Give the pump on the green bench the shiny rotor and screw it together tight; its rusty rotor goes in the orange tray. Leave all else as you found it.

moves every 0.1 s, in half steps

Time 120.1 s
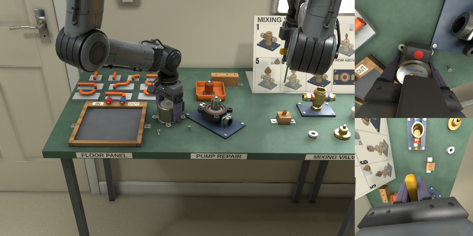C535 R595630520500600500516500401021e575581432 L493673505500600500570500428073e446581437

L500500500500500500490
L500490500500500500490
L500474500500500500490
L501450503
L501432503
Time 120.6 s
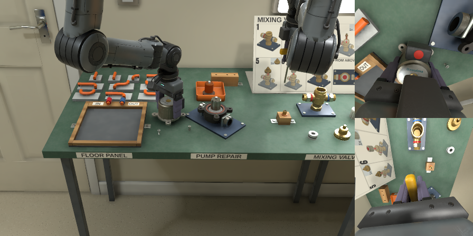C535 R595630519500600500516500401021e575581432 L493668504500600500570500428073e446580435

L504416502
L509410500
L523416499
L545430497
L565448494
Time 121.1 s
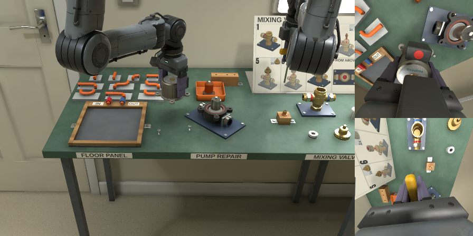C535 R595630519500600500516500401021e575581432 L498647504500600500570500428073e449580430

L578468495
L589484491
L599492490
L599496490
L586498492
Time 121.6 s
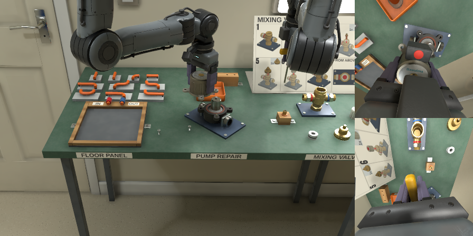C535 R595630520500600500516500401021e575581432 L522644501500600500570500428073e454583443

L565502494
L546504495
L524502497
L510498499
hold
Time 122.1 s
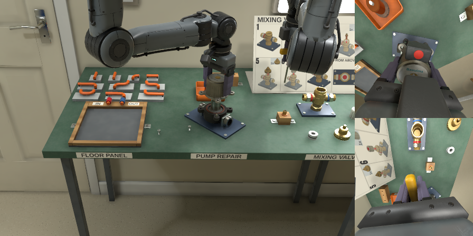C535 R595630520500600500516500401021e575581432 L533645500500600500570500428073e459583449

hold
hold
L499508502
L499524502
L500532500
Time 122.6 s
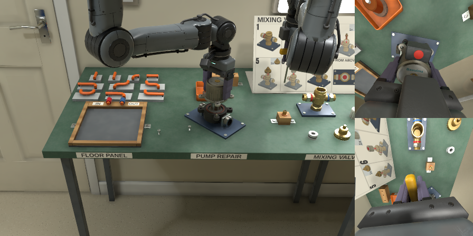C535 R595630520500600500516500401021e575581432 L533650500500600500570500428073e459583449

L502532501
L500528500
L499522502
L499516502
L501512503
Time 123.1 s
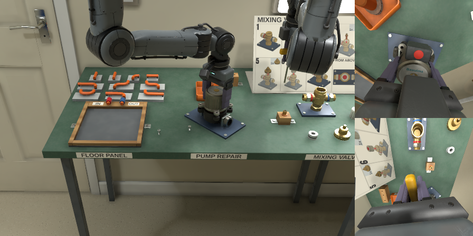C535 R595630520500600500516500401021e575581432 L533658500500600500570500428073e459583451

L502510501
L500510500
L500504500
hold
hold
L500502500500500500521
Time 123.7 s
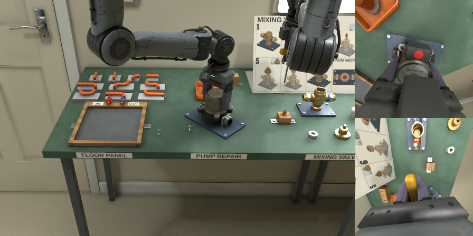C535 R595630520500600500516500401021e575581432 L533660500500600500570500428073e460583451

hold
hold
hold
hold
hold
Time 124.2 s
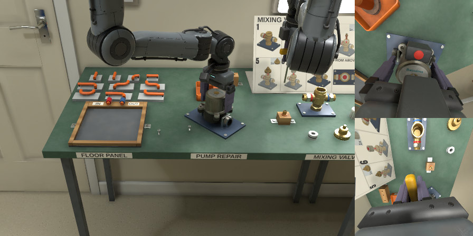C535 R595630520500600500516500401021e575581432 L533660500500600500570500428094e460583452

L500492500
L500474500
L500454500
L500440500
L495442497502504501500
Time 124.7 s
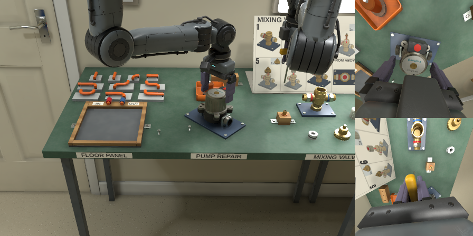C535 R595630520500600500516500401021e575581432 L533649500500600500570500428094e459583449

L487454495502508501500
L474472488499516502500
L461488483500524504500
L441498475501536507500
L420502468498548508500
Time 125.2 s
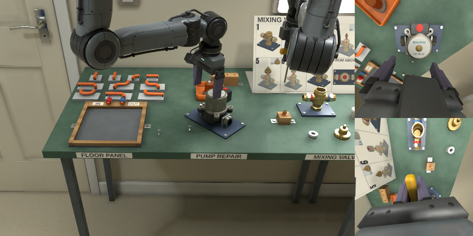C535 R595630520500600500516500401021e575581432 L522644495497600501550503413094e451583444

L407504461497556510500
L402504458497560510500
L403502461498558508500
L409502462496556507500
L421508466496552507500
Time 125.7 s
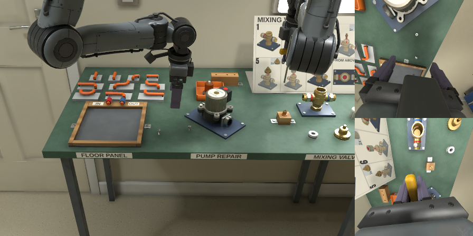C535 R595630520500600500516500401021e575581432 L496645484490599502497502400094e432576433

L436516472497548505500
L453532481498544504500
L474548488499542502500
L488552493499536502500
L495544497500526500500
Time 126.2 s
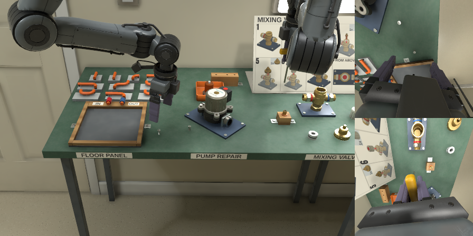C535 R595630520500600500516500401021e575581432 L487655480488599505459500409094e417570445

L499528497498516499500
L498512499
hold
hold
hold
L502514501500500500460
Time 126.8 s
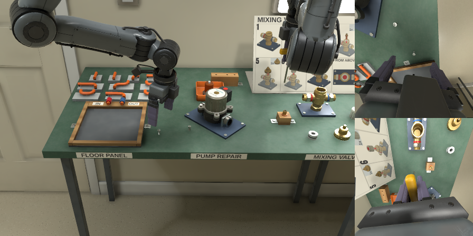C535 R595630520500600500516500401021e575581432 L487658480489599505455500411094e416570449

L502530501500500500460
L502540501500500500460
L500546500500500500460
L498546499500500500460
L498542499503500499467
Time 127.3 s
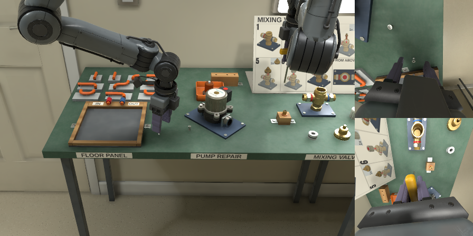C535 R595630520500600500516500401021e575581432 L487669480489599505455499411054e418571456

L500534500
L500524500500500500500
L500512500
L500504500
hold
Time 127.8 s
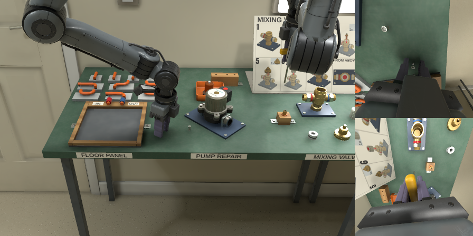C535 R595630520500600500516500401021e575581432 L487674480489599506455500411028e419571459

hold
hold
hold
L500500500500500500472
hold
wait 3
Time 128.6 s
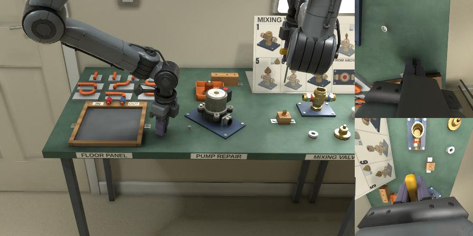C535 R595630520500600500516500401021e575581432 L487674480489599506455500411009e419571459

hold
L500496500
L500480500
L500460500
L501436498
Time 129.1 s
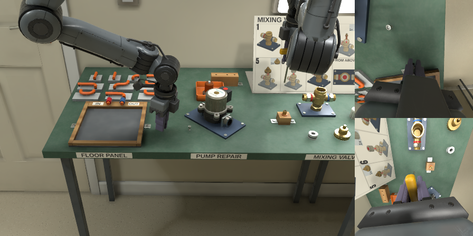C535 R595630520500600500516500401021e575581432 L487668480489599506455500411008e418571458

L503416499
L503410499
L508414502
L525430509
L544448515
